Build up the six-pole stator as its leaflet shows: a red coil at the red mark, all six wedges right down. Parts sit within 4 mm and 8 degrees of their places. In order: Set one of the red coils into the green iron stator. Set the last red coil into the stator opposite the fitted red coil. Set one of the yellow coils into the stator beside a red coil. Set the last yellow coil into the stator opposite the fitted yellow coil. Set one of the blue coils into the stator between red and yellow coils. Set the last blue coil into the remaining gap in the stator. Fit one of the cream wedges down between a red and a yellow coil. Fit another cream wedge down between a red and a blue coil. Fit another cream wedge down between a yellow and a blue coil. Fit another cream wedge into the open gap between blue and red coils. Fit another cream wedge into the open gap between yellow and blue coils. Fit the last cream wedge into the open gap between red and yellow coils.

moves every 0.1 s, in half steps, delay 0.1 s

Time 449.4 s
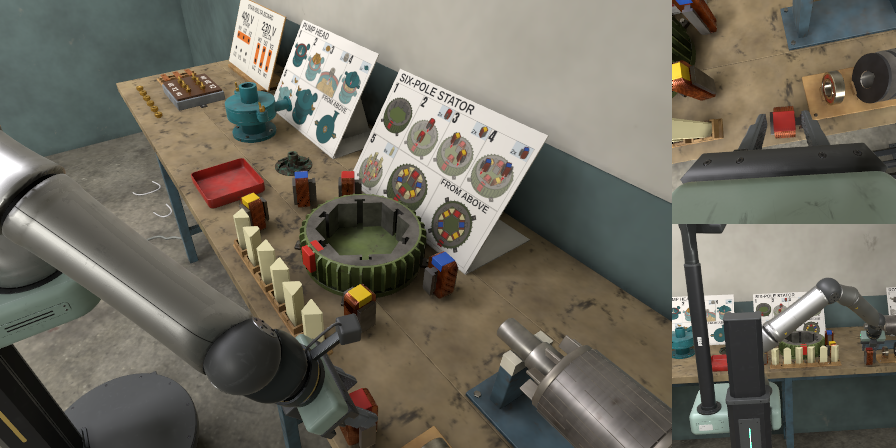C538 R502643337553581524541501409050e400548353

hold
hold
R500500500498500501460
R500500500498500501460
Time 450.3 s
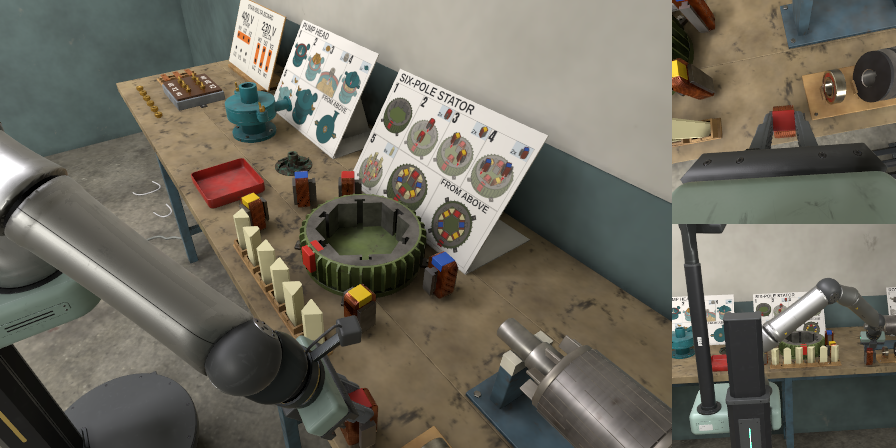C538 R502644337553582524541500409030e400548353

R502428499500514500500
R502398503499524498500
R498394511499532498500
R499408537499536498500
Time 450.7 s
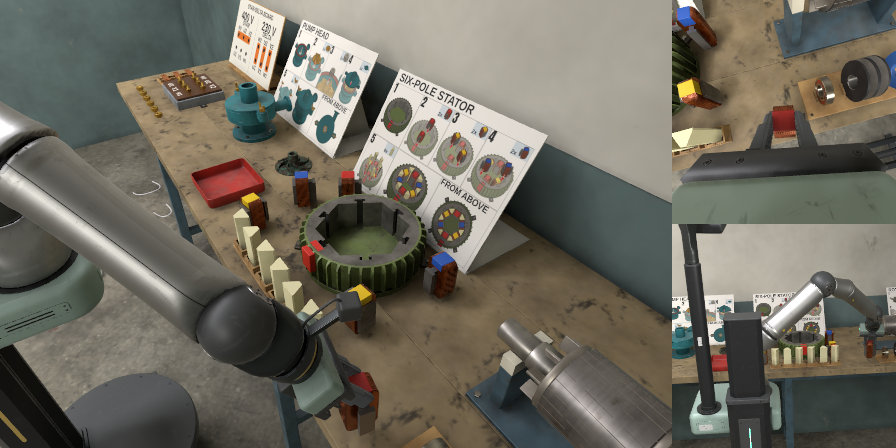C538 R502632337554582518531500405030e398540360

R497430563500538500500
R496462586502540499500
R495482594500540500500
R492494593500540500500
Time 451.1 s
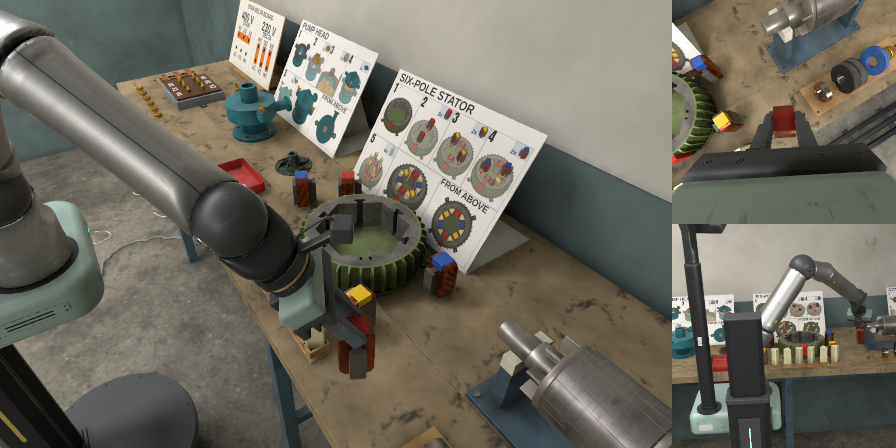C538 R502617350558582501502500400030e395525380

R493494591500540500500
R492494583500538500500e505484599
R496494578500534500500e504492590
R494496575500534500500e504498593
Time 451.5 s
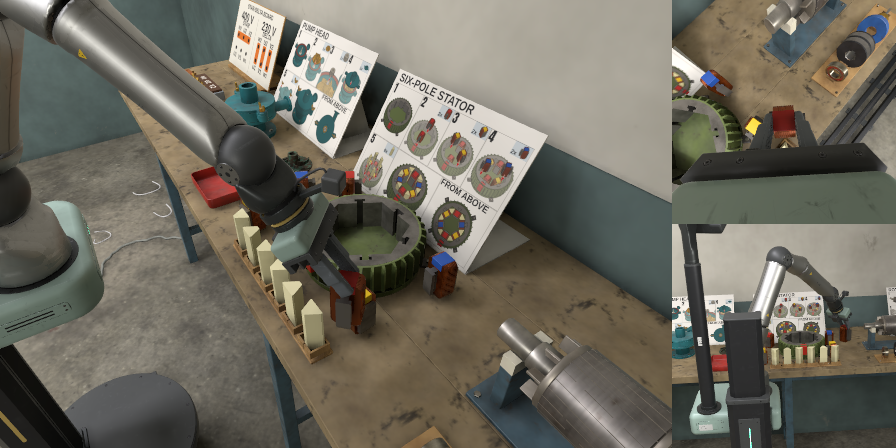C538 R500617370555582484472500404030e396520404

R493496581499536498500e500502595
R491496585499538498500e499508593
R491496589500538500500
R493494595499540498500
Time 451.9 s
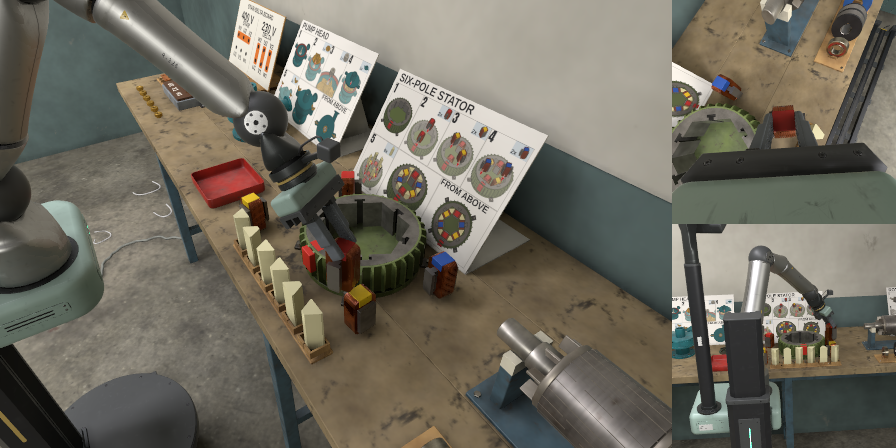C538 R499617385549582471450500414030e396520424

R491494599499540498500
R491496599499538498500
R490502595499534498500
R491510592500532500500
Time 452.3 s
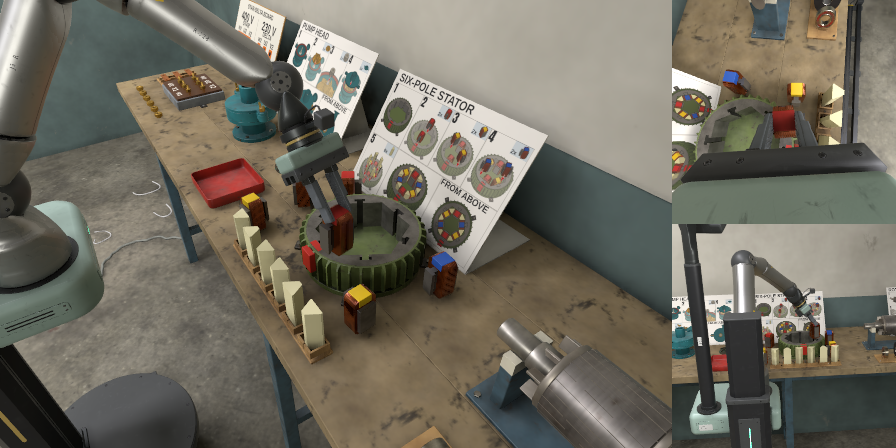C538 R496617409537582457424500435030e396525445

R493520563500522500500
R498530528497510500500
R498520504
hold
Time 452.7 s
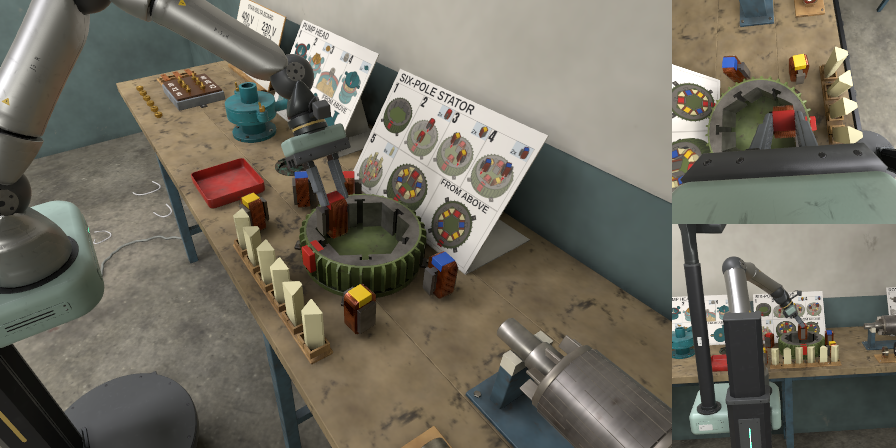C538 R495622423529582451414500449030e397532456

R498496501500500500500
hold
R500496500
hold
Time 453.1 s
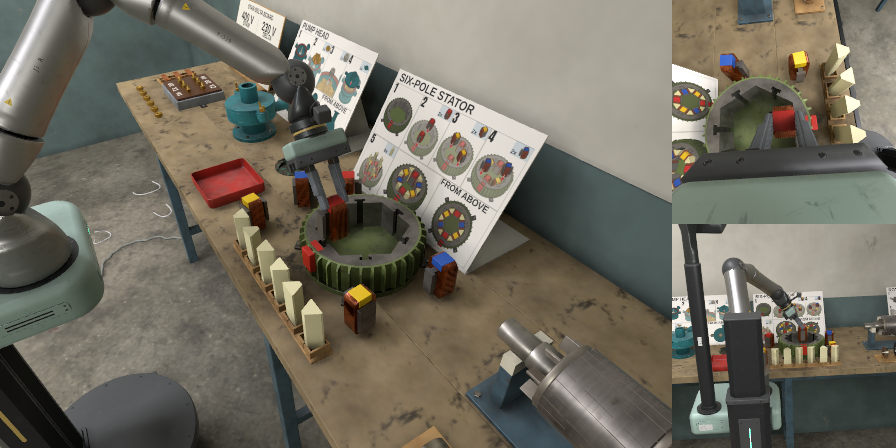C538 R495623423529582451414500449030e398533457

hold
R499494498
hold
hold
hold
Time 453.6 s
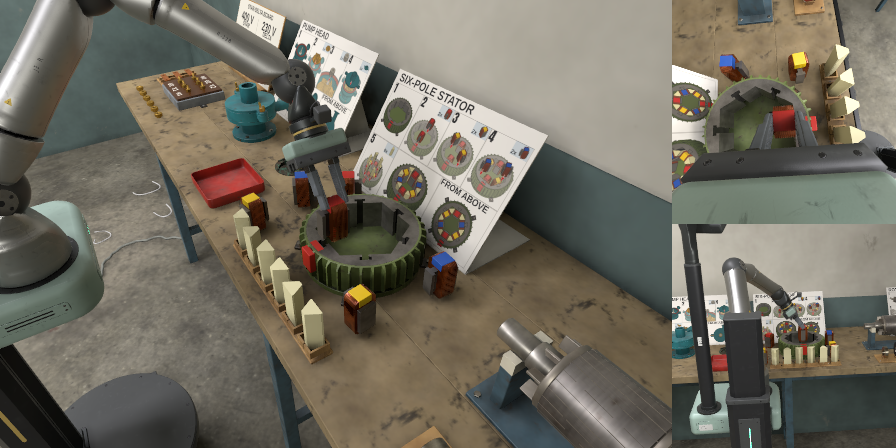C538 R495623423529582451414500449030e398533456

R498506501
R497516500
R497518500
R498516501
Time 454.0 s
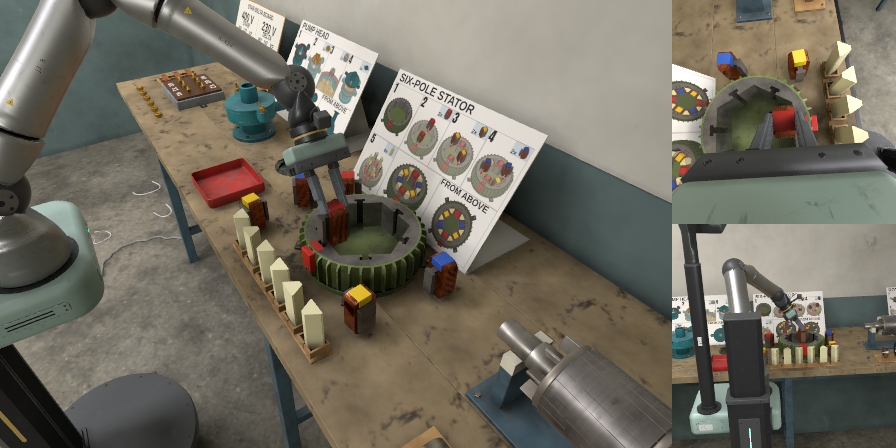C538 R495625423529582451414500449030e398533457

R498516501
R498516501
R498508501
hold
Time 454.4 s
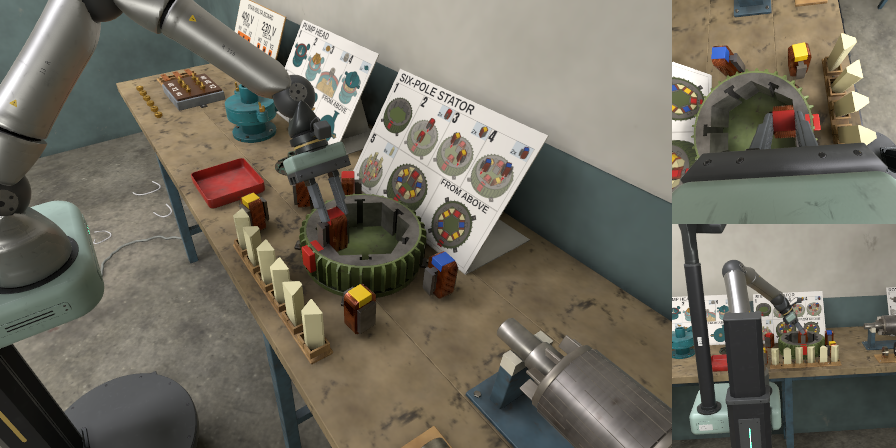C538 R495630423529582451414500449030e400535458

hold
hold
hold
R499518498
R499542498
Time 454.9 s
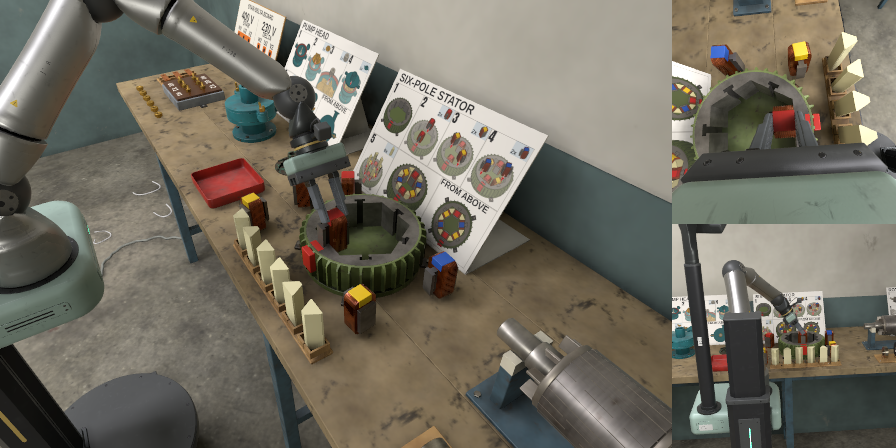C538 R495631423529582451414500449030e400536459

R498544501
R497532500
R497518500
R499512498500500500510
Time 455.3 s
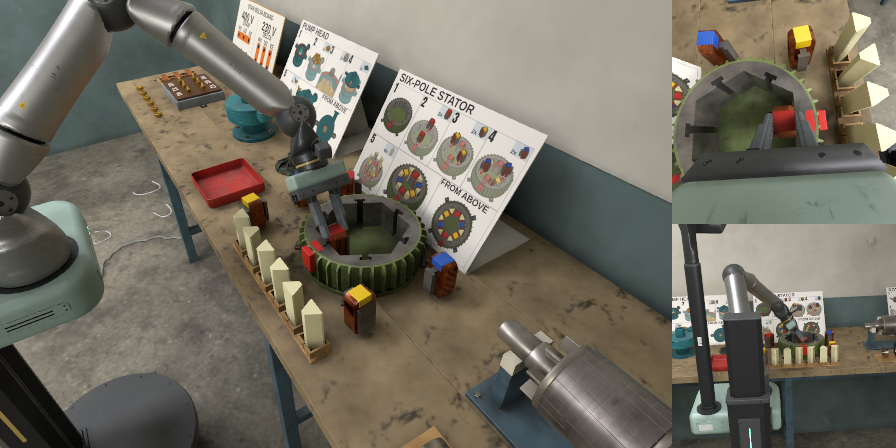C538 R495640423529582451414500449030e403540461

hold
hold
R500502503500500500500
hold
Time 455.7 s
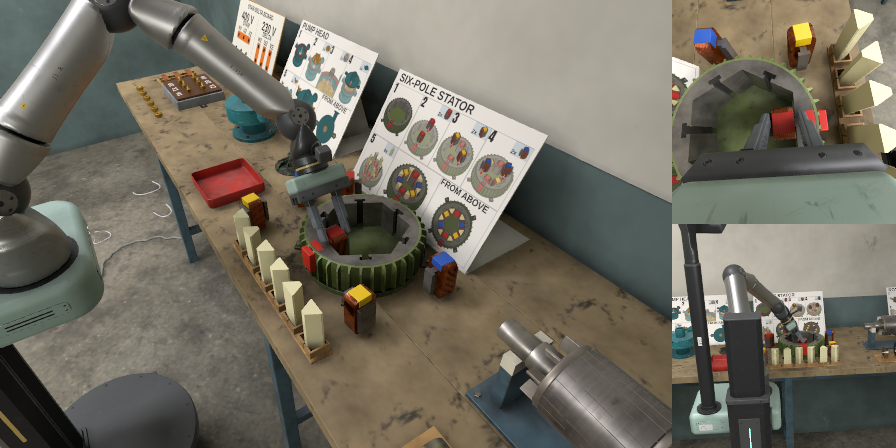C538 R495641423529582451414500449040e404541461

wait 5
R501502502
hold
R500500500
hold
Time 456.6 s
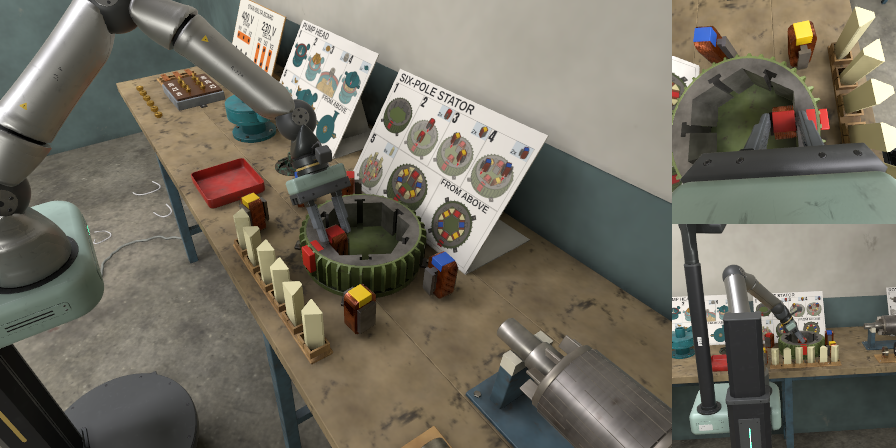C538 R495641423529582451414500449040e404541462

R500494500
R502472506500496500500
R504450519501490502500
R508458550505476504500
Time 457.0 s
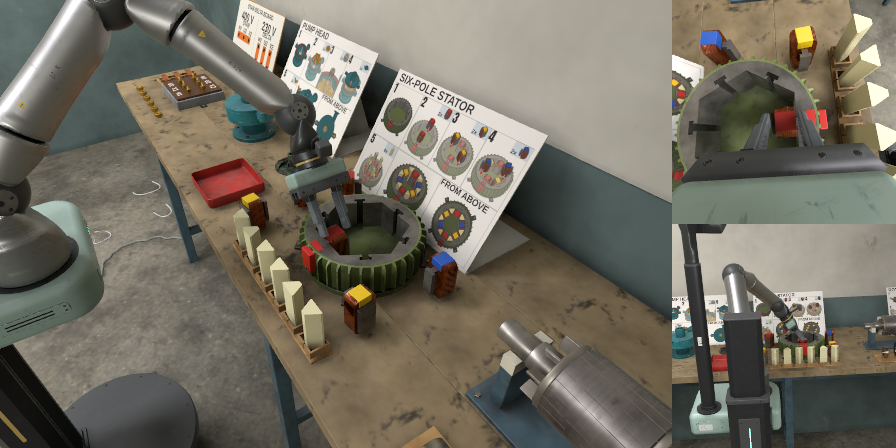C538 R495639423530582451414500448040e403540461

R516478582507462507528
R520490596505454507500
R520496598503448505500
R519498601504446502500
